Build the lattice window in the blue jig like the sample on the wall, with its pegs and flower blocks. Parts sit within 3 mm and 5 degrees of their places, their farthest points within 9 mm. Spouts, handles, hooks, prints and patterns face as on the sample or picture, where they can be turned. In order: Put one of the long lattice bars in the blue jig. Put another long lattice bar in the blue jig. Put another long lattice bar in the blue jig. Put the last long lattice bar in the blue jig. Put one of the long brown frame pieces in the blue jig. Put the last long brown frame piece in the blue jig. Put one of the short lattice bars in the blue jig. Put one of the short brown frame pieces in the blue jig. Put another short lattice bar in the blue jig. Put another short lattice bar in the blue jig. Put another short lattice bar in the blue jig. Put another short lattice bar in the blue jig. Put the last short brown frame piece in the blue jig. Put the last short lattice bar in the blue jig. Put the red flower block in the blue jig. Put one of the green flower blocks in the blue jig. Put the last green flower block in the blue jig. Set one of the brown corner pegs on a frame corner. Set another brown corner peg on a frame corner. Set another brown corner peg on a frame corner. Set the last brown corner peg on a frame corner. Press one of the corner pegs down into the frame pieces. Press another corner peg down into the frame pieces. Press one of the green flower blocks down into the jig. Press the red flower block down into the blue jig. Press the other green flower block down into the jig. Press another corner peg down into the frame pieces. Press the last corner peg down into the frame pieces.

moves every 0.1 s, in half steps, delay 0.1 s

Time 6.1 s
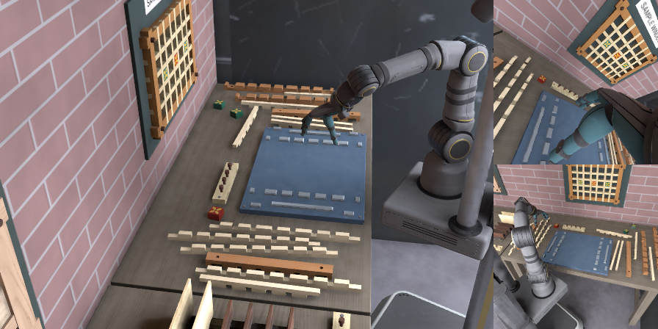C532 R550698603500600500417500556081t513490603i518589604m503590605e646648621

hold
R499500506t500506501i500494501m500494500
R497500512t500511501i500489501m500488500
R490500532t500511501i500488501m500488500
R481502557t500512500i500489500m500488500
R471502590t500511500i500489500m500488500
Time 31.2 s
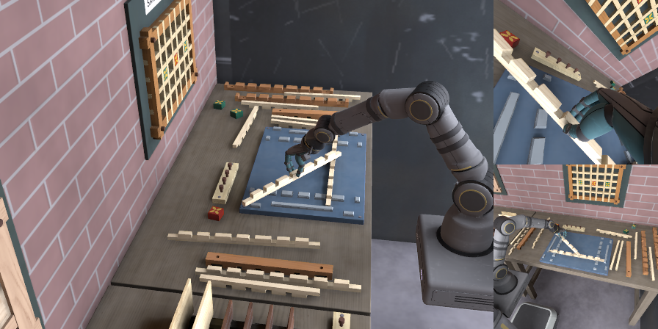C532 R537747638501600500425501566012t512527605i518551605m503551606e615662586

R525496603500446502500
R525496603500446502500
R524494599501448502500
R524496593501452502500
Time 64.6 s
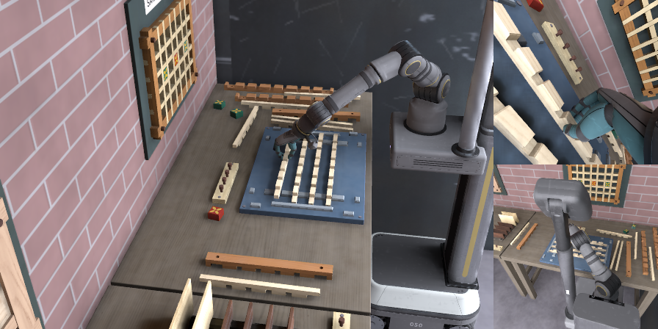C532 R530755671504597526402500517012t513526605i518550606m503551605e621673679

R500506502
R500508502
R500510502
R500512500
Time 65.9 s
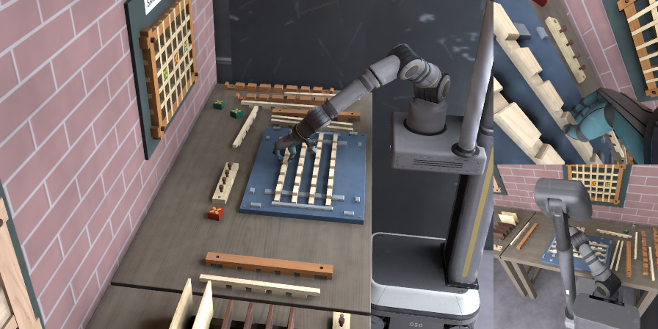C532 R530758671505596527402500517012t513526605i518550606m503551605e620675678

Rt500499500i500502500m500502500
Rt500498500i500502500m500503500
Rt500497500i500503500m500503500
R500502500t500496500i500504500m500504500
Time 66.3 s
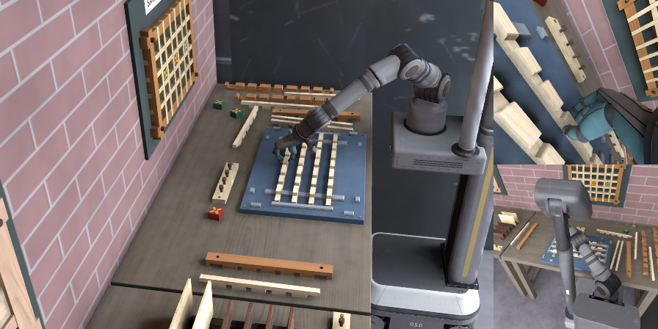C532 R530758671505596527402500517017t513524605i518553606m503554605e620675678

Rt500498500i500505500m500502500
Ri500503500
Rt500501500
Ri499500499
Ri499499499
R500498502
R500490502
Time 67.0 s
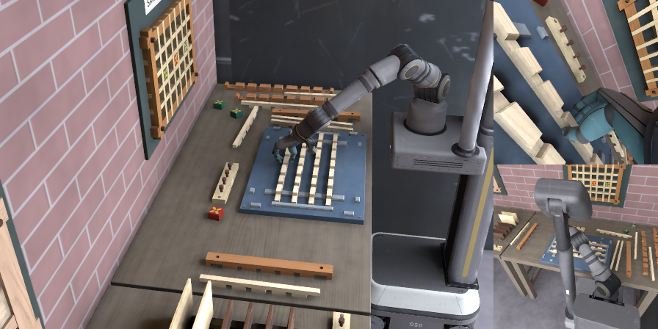C532 R530758671505596527402500517021t513522605i518556605m503556605e620675678

R500478502
R500458502500502500500
R500442506t500498500i500503500m500502500
R502442525500508500500t500494500i500506500m500506500
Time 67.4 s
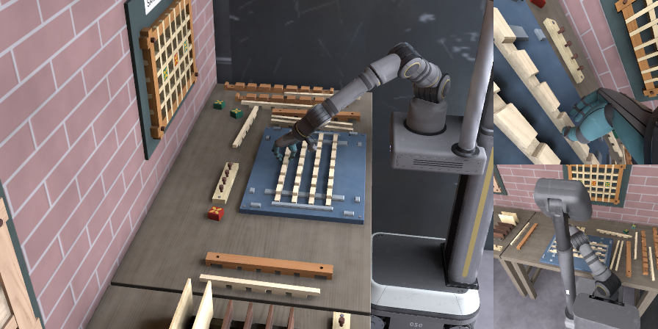C532 R530754671505596527402500518021t513523605i517556605m503556605e621673679

R506456549498516501500
R508474582496528501500
R511488610493538502500
R512496631493544502500
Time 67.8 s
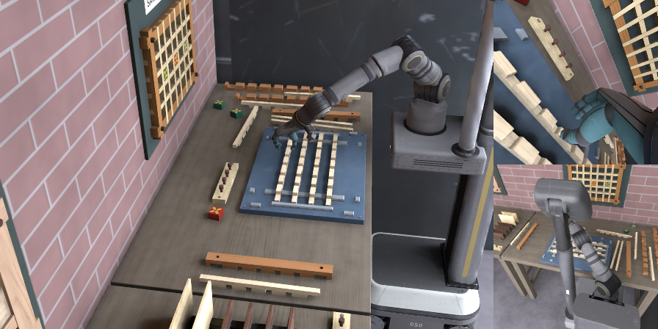C532 R531747679507597525404500527032t513517605i517562605m503562605e623668683

R514498642493548504500
R517500647493550504500
R517500647493550504500
R516500648493550504500
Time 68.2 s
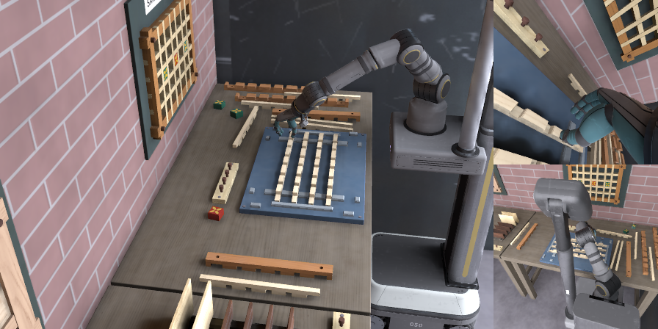C532 R532747697510598519412499548032t513517605i517562605m503562605e622666686

R517500647493550504500
R517500647494550507500
R518500647494550507500
R518500647494550507500
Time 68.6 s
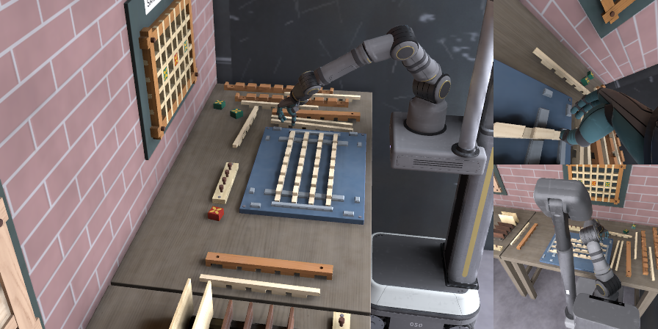C532 R535747720511599512428500570032t513517605i517562605m503562605e620665692

R517500647496550507500
R517500647496550507500
R517500647496550507500
R517500647496550507500
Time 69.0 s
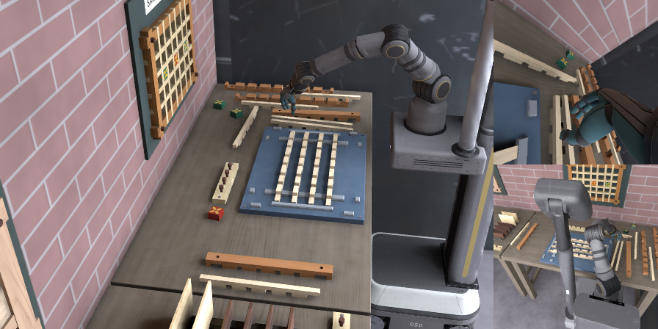C532 R537747743510599506450500587032t513517605i517562605m503562605e615666698

R518502647498550508500
R518502647499550510500
R518502647499550510500
R517510645499550510500
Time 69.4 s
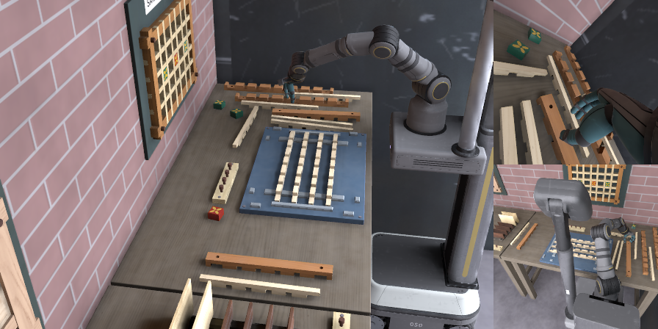C532 R539747769506600501479500598032t513517605i517562605m503562605e607671708

R518522641500548508500
R515540628500544508500
R514550609500538506500
R509548577500526506500
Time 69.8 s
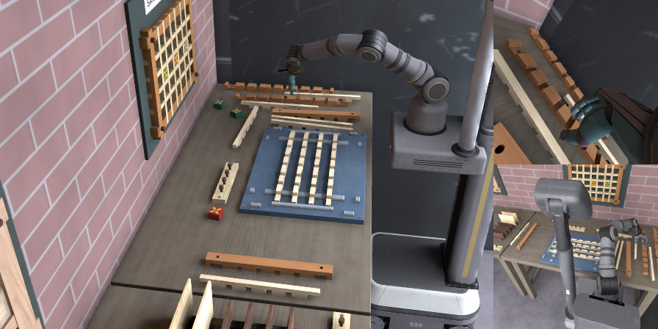C532 R541750791502600500505500600032t513517605i517562605m503562605e600680720

R507536547501516504500
R504522524
hold
hold
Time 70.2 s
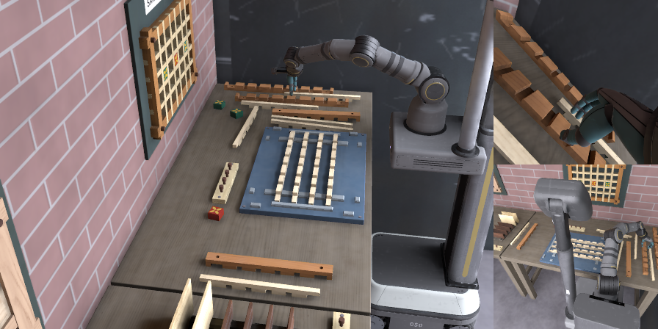C532 R542756799500600500514500599032t513517605i517562605m503562605e598685724

hold
hold
R500502500
R499508498
R497512497500502500500
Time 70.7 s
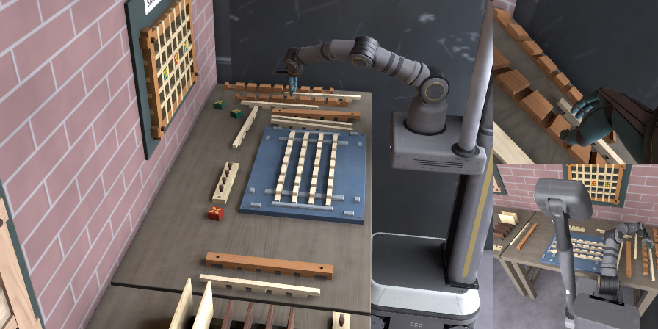C532 R542756799500600500514500599032t513517605i517562605m503562605e598685724

R497514497
R497516497
R499516498
R499516498
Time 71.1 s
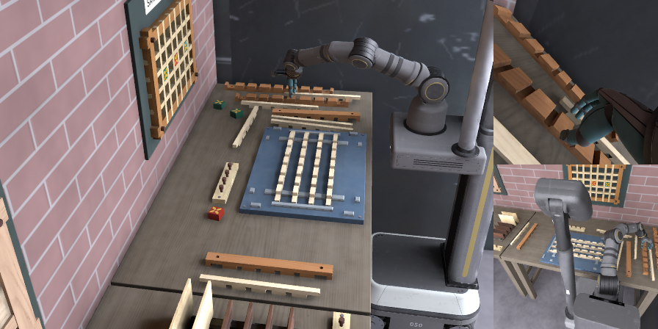C532 R542758798500600500515500599032t513517605i517562605m503562605e597686724

R498516500
R498516500
R498516500
R500516500
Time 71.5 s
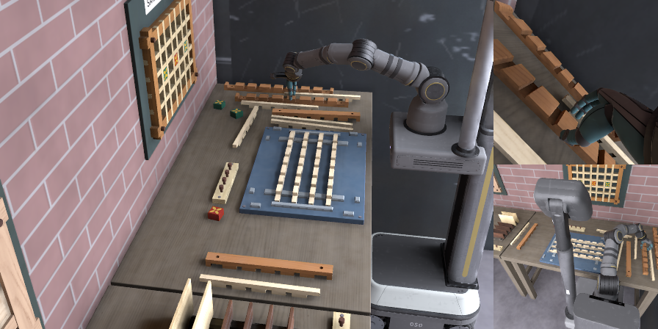C532 R542761798500600500515500599032t513517605i517562605m503562605e597688724

R500516500
hold
R500508500
Rm501501500
R500502500
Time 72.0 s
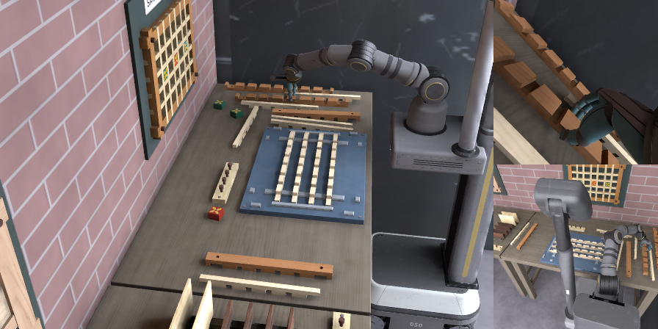C532 R542762798500600501515499599032t513517605i517562605m503562605e596689724

hold
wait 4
R499502496
R500502494
R500504492498502500500
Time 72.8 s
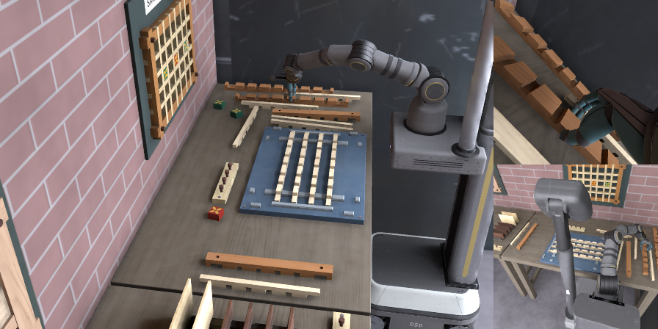C532 R542762798500600500515500599033t512517605i517562605m504563605e596688723

R500506494t500504500i500498500m500498500
Rt500506500i501500500m500495500
R500508498
R500508500t500501500m499500500
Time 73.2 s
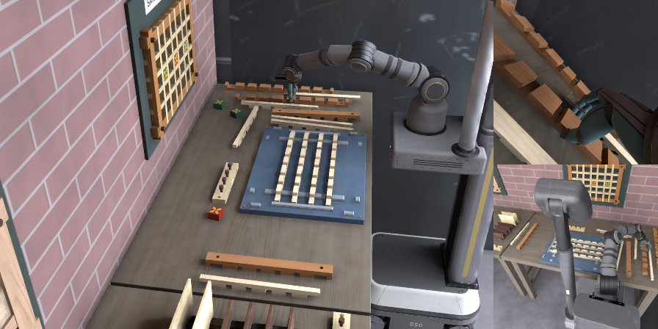C532 R541762797500600500516500599029t513519605i518562605m504561605e596688723

Rt500505499i500497500m500500499
Rt501506498
Ri499496500m500499500
hold
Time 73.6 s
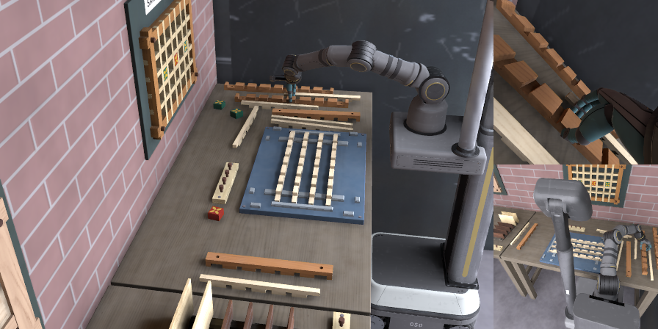C532 R541763797500600500516500599028t513520604i518561605m504561604e596689723

hold
Rt500506499
hold
R501500502
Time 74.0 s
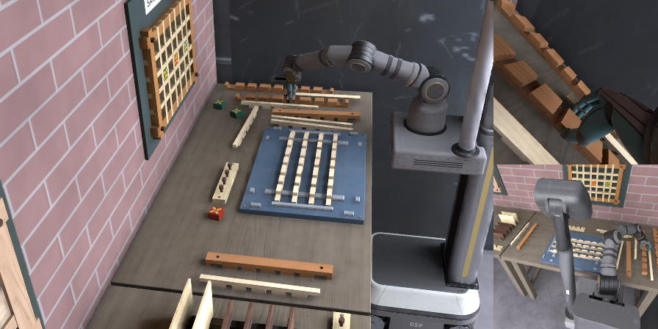C532 R541763797500600500516500599028t513520604i517560606m504560605e596689723

R501488502
R501468502
R501438502
R503420497500498500500
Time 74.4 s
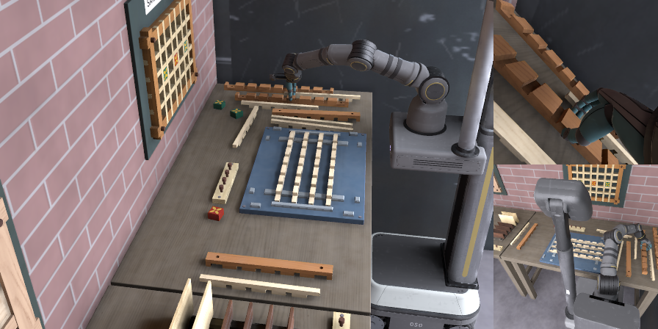C532 R542759797500600500516500599028t513520604i517561606m504561605e597687723

R503412488500496500500
R509426473500490500500
R514450452500484500500
R523474425500476500500
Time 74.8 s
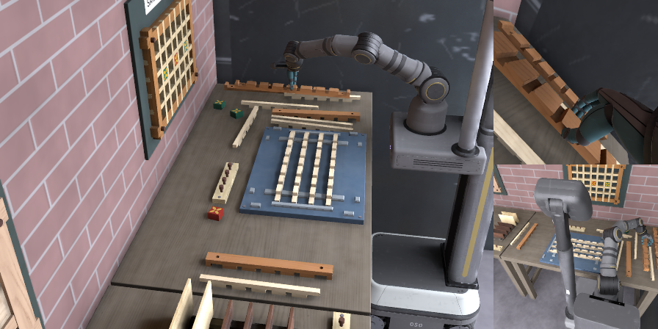C532 R543747793500600500512500599028t513520604i517561606m504561605e601679720

R531488401500468500500
R538496382500462500500
R542500368500456500500
R543502362498454500500
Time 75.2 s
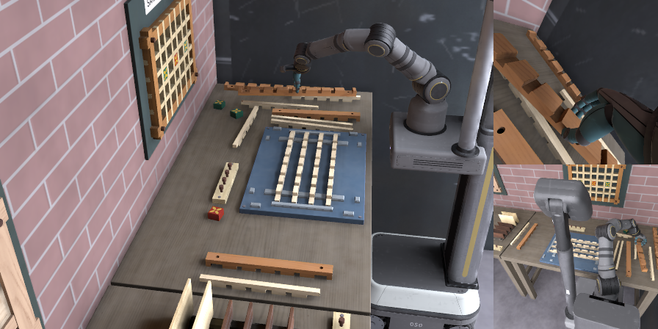C532 R547745779500600500496500600028t513520604i517561606m504561605e608670711

R544502358498454500500
R545502357498454500500
R543502356499454498500
R543502356499452498500
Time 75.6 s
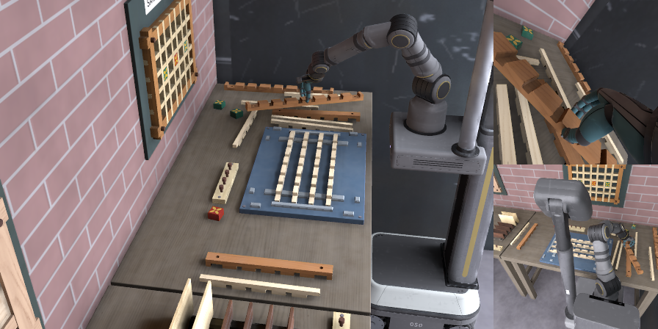C532 R555745754499600500468500595028t512520604i517561606m504561605e626658700

R541502356499452498500
R541502356498452500500t499505499m500497499
R539502353498454500500
R537500353500454500500
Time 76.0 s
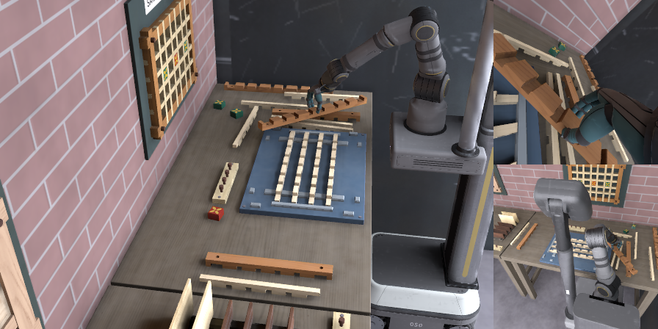C532 R561745732500600500445500583028t512520604i517561606m503561605e641652699

R535500352500454500500
R533500352500452500500
R534500350499452498500
R534500350499452498500
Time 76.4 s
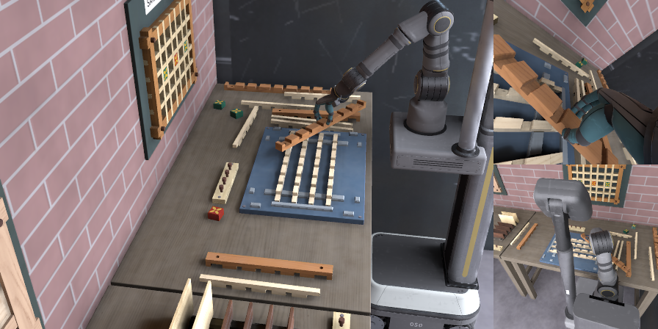C532 R566745711499600500428499569028t512520604i517561606m503561605e648649703

R537500353498452500500
R543500356500452500500
R548500359500454500500
R550498366500454500500
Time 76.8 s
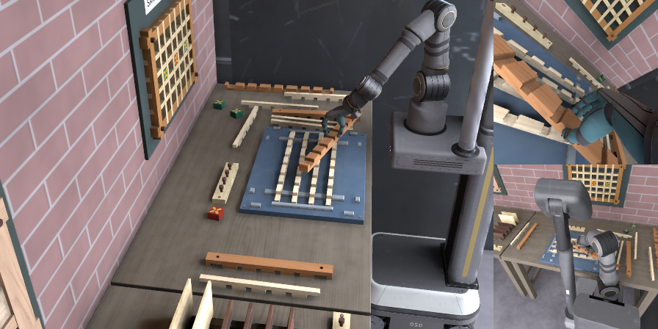C532 R573745688500600500412500548028t512520604i517561606m503561605e650648707

R551498373498456500500
R546502390498460500500
R541510409498468500500t501505500
R533524436498476500500e521508456
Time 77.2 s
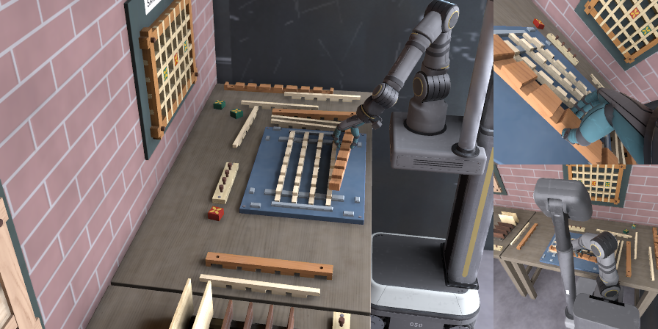C532 R582745667500600500403500524028t512520604i517561606m503561605e653649704

R524538461e523514442
R516544479500492500500e521516441
R508540492500496500500
R504528499
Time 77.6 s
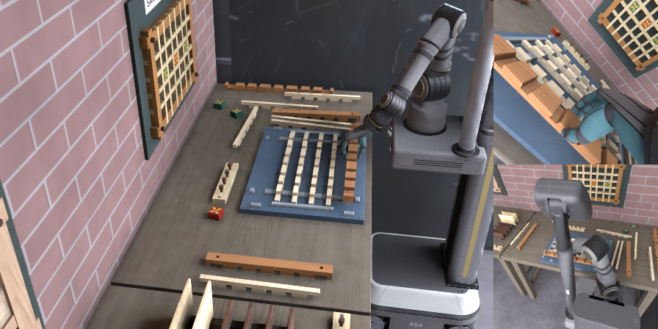C532 R585751662500600500402500518028t512520605i517561606m503561605e656650697

hold
hold
hold
hold
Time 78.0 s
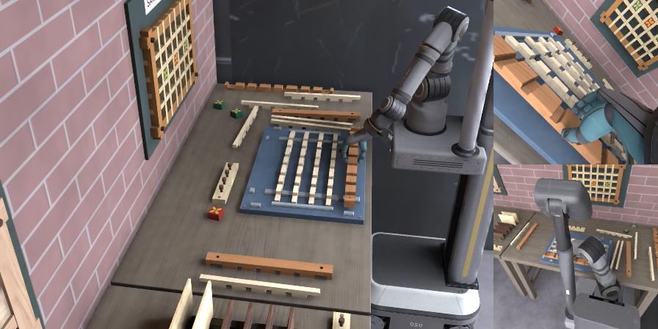C532 R585753662500600500402500518028t512520605i517561606m503561605e657652694

hold
R498502500
R496502499500498498500
R494504499
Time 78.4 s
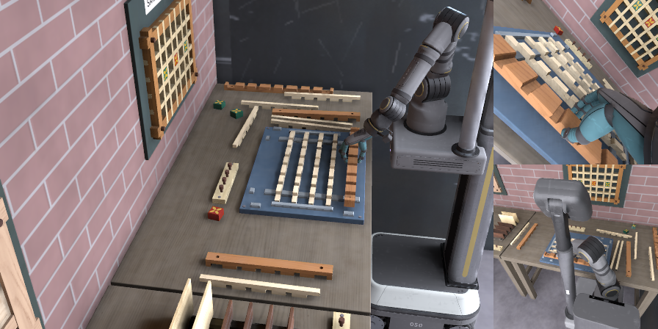C532 R585753662500600500402500518028t512520605i517561606m503561605e657652693

R494504499
R496504499502498500500
R498506500
R500508500
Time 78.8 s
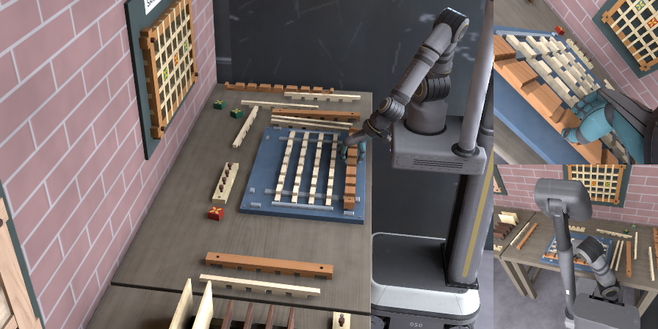C532 R585754661500600501401500516028t512520605i517561606m503561605e656652692

R500512502500500500500
R500514502
R500514502
R500512500
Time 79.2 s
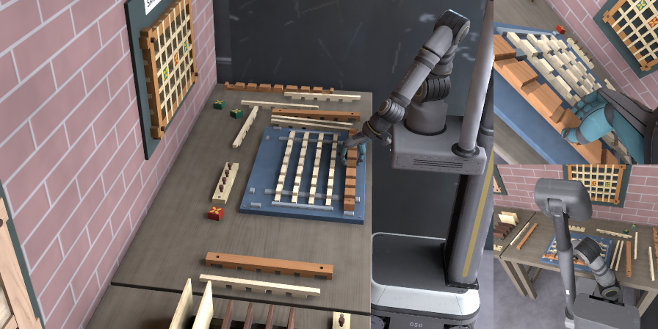C532 R584756661500600501401500516028t512520605i517561606m503561605e657653690

R500510502
hold
hold
hold
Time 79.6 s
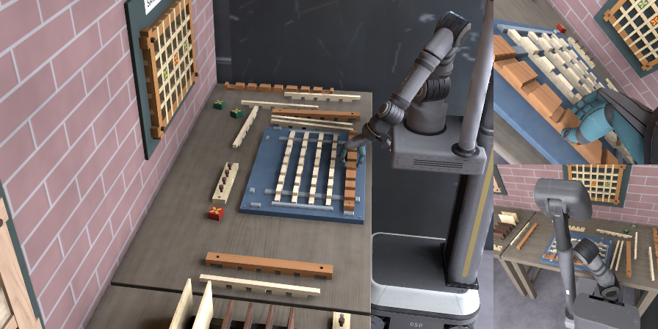C532 R584757661500600501401500516028t512520605i517561606m503561605e657654688

R500500500
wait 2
Rt500503499i500498499m500499500
Rt501500500i500499500m500499500
R500502502t500499500i500501500m500501500
Rt500498500i500502500m500502500
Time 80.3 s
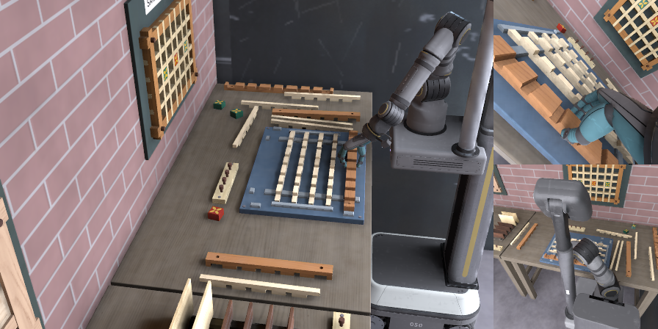C532 R585757661500600501401500516030t512519605i517561606m503561605e657654688

Rt500498500i500503500m500503500
Rt500497500i500504500m500504500
Rt500495500
Rt500496500i500501500m500501500
Rt500498500m500499500
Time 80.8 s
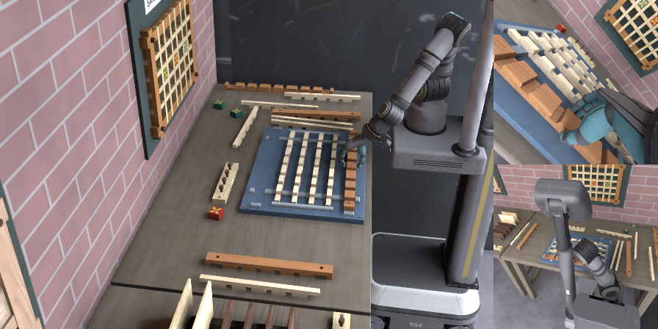C532 R585758661500600501401500516038t512514605i517565606m503565605e657654688

Rm500499500
R500500500
hold
R500494500
R500486502
R495474505500502500500
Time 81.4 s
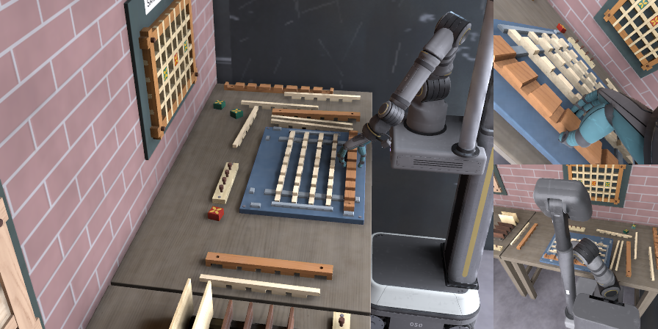C532 R585757661500600501401500516038t512514605i517565606m503564605e657654689

R485460511500504500500
R472460528498510500500t501501500i500498500m500499500
R458470553496518501500
R446486583496526501500i500499500
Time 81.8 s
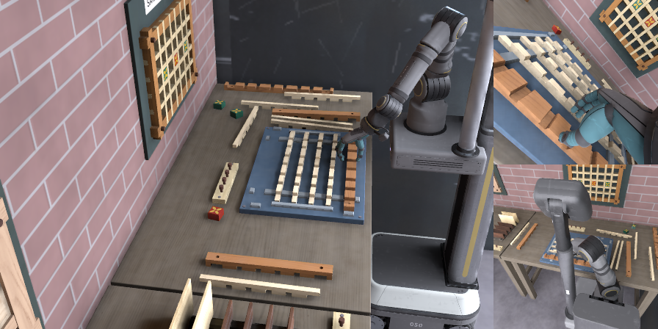C532 R581751665500600500402500521037t513514605i517564606m503564605e655651695

R438496606496532501500
R436500622496536501500
R438500633495538503500
R442500638495538503500
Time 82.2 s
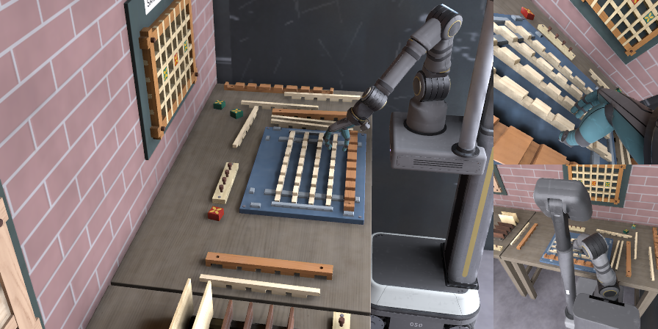C532 R572750679500600497407501536036t513515605i517563606m503563605e652651696

R447500643495538505500
R456502648495538505500
R464502650495540505500
R472502652495540503500
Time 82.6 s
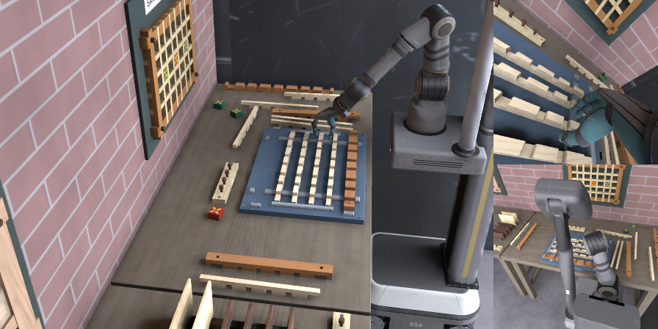C532 R564750702497600494416500554036t513515605i517563606m503563605e647651697

R474500650497540503500
R476500651497540505500
R474500650497538505500
R473502648497538505500
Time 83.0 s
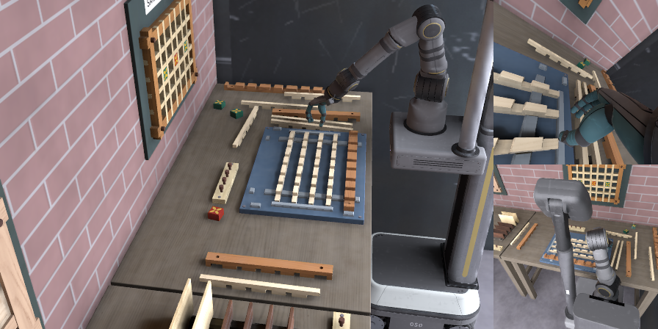C532 R559750728493599493432501573036t513515605i517563606m503563605e639652700

R471502647497538505500
R469502647497540505500
R467502646499540506500
R465502646499540506500
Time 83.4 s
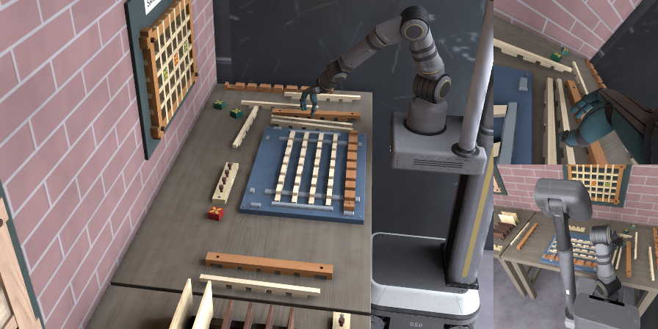C532 R553750751489599493448501586036t513515605i517563606m503563605e629655705

R463502645499540506500
R461502645498538508500
R462502643498538508500
R460502642498538508500
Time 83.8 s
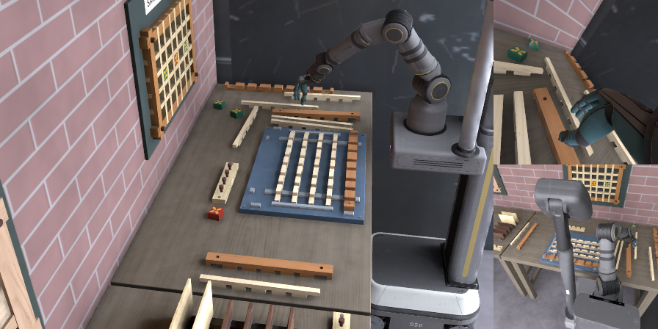C532 R546750773484599494467500595036t513515605i517563606m503563605e617661714

R460502642499540506500
R458502642499540506500
R458504640500540506500
R458510640500538508500
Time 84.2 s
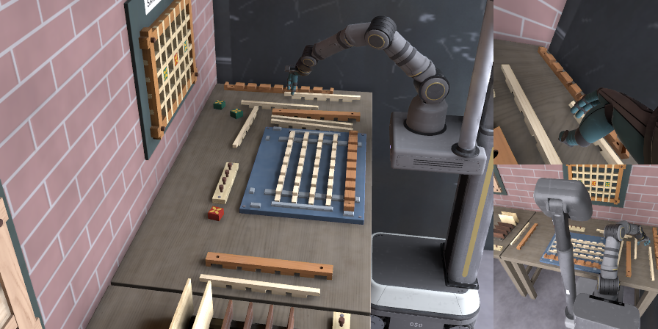C532 R539750795481598497489501599036t513515605i517563606m503563605e607671725

R456522640502538509500
R458530632502536507500
R461536620502534507500
R470530594501526504500
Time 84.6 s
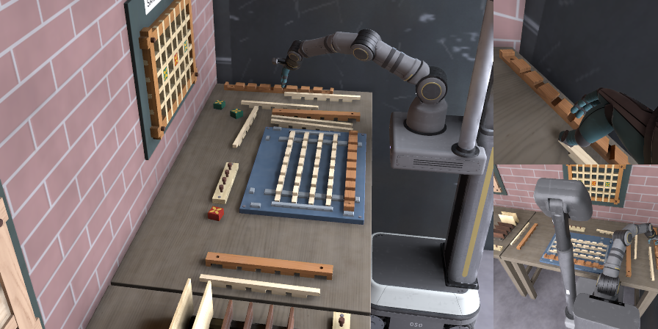C532 R532754817477597502509500600036t513515605i517563606m503563605e600689739

R480522563501518504500
R489510534
hold
R496500507
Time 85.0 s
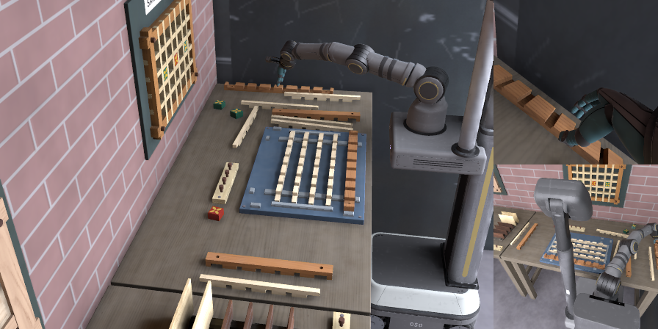C532 R530757825476597503517501599036t513515605i517563606m503563605e600701747

hold
hold
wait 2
R500510500
R500522498
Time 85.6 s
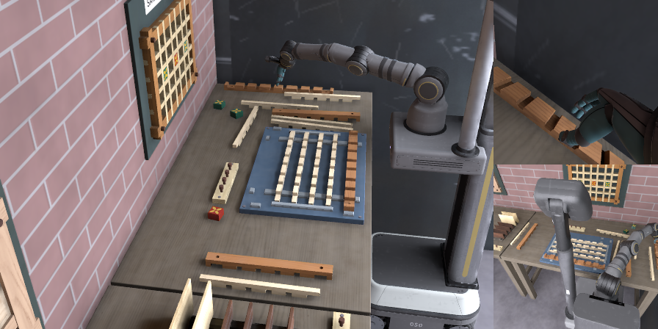C532 R529757825476597504517500599036t513515605i517563606m503563605e600703749

R500532498
R500534498t500504500i500496500m500497500
R500528500t500506500i500494500m500495500
R500520500t500506500m500495500
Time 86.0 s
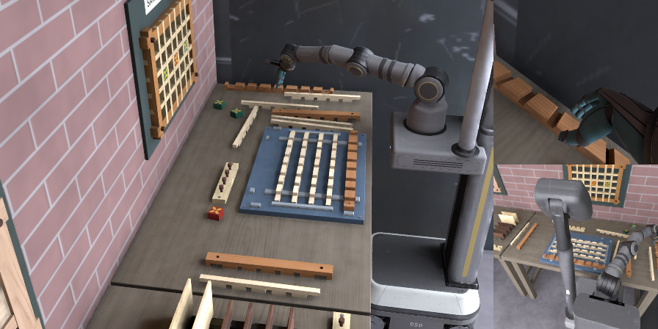C532 R530761825476597504517500599033t513516605i517562606m503562605e600705748

R500512500t500506500i500494500m500495500
Rt500503499i500497499m500499500
Rt500508498i500495499m500499499
hold
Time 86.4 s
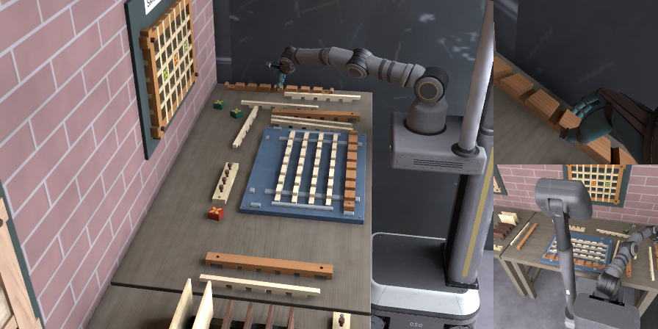C532 R530763825476597504517500599028t513518605i518559606m503559606e600706748

hold
Rt500506499
R500500500
R500492500
R500480500
R500454500
